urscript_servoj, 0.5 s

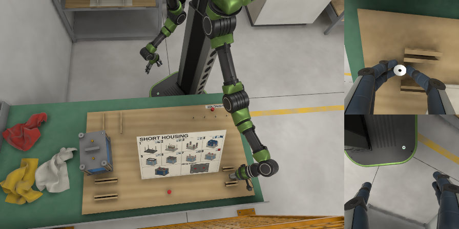R joints 1 -28 84 0 -95 -1, 128 -221 549, 0 0 -100, 100 0 0, 126, tips 0 -75 146, 12 74 147, -12 74 147. L joints 74 50 40 39 -100 78, 326 811 869, 0 0 -100, 85 -53 0, 16, tips 0 16 145, 12 -17 146, -12 -18 147. Torso joints 603. Base. Camera 779 688 2075, -30 -29 -91, -79 62 7
servoj([0.0121, -0.4878, 1.4577, -0.0074, -1.6665, -0.0111]) # right
rq_move(0) # right
set_thumb([0.000, -0.075, 0.146]) # right
set_index([0.012, 0.074, 0.147]) # right
set_middle([-0.012, 0.074, 0.147]) # right
servoj([1.2847, 0.8671, 0.7019, 0.6831, -1.7439, 1.3553]) # left
rq_move(222) # left
set_thumb([0.000, 0.016, 0.145]) # left
set_index([0.012, -0.017, 0.146]) # left
set_middle([-0.012, -0.018, 0.147]) # left
set_torso([0.603])
set_base([0.000, 0.000, 0.0000])

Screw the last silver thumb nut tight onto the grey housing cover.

servoj([0.0144, -0.4878, 1.4574, -0.0085, -1.6662, -0.0131]) # right
servoj([1.2813, 0.8374, 0.8366, 0.6949, -1.8148, 1.4308]) # left
rq_move(253) # left
set_thumb([0.000, 0.005, 0.141]) # left
set_index([0.012, -0.009, 0.143]) # left
set_middle([-0.012, -0.009, 0.143]) # left
set_base([0.000, 0.000, 0.0001])
